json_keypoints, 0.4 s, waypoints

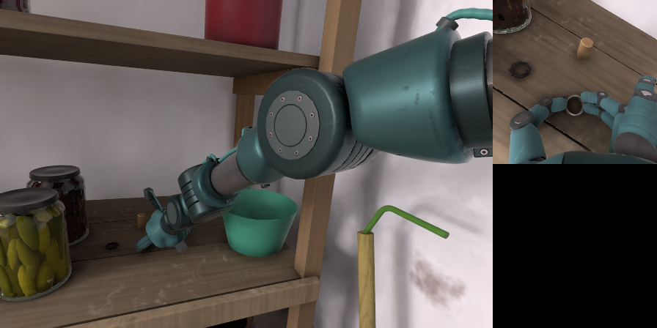R 397 840 12, 31 70 -64, 95 -23 22, 22, tips 0 -22 129, 35 99 132, 12 16 131, -12 21 132, -35 99 132. Camera -93 353 406, 88 41 -25, 43 -90 7
{"arm": {"points": [359.1, 756.2, 88.7, 376.6, 844.9, 7.1, 416.7, 835.4, 16.2], "thumb": [0.0, -21.8, 129.3], "index": [34.5, 98.9, 132.4], "middle": [11.5, 16.3, 130.5], "ring": [-11.5, 20.9, 131.6], "little": [-34.5, 98.9, 132.4]}}

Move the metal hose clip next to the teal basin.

{"arm": {"points": [358.2, 756.0, 92.0, 384.2, 841.8, 11.2, 409.6, 835.5, 17.1], "thumb": [0.0, -20.4, 125.9], "index": [34.5, 93.2, 136.3], "middle": [11.5, 13.5, 128.4], "ring": [-11.5, 14.8, 128.3], "little": [-34.5, 93.2, 136.3]}}
